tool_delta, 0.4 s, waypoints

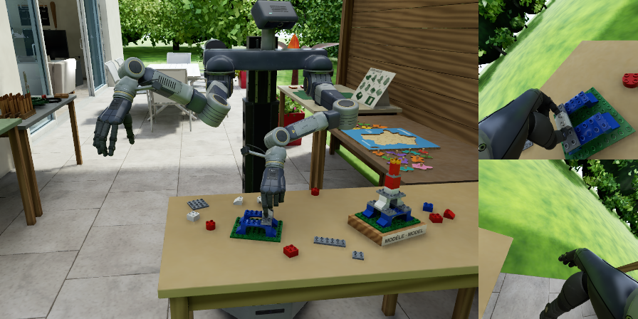R -349 335 1062, 0 100 0, -29 0 -96, 96, tips 15 -12 123, 21 106 124, 4 106 125, -13 107 122, -28 104 102. L 91 557 1084, 0 100 0, 17 0 98, 15, tips 15 -26 124, 15 -67 125, 7 -45 62, -10 -43 56, -22 -42 51. Base. Camera 632, 0 33 94, 100 0 0

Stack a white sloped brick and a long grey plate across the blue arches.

R501500500t500500500 L498498502501500500486t501485496i502515495m500500501r500500500l500501501 B500500500
